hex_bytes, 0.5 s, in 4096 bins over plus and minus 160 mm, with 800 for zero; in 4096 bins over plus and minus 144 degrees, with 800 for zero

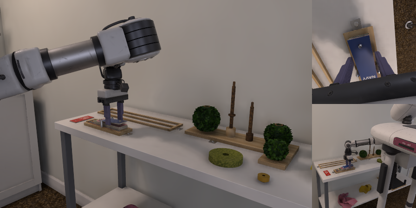R -157 284 954, 1 100 -3, -63 -1 -78, 50. Base. Camera 1105, 0 23 97, 100 0 0

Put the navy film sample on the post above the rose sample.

80E7FD7C87FF831801848800800800
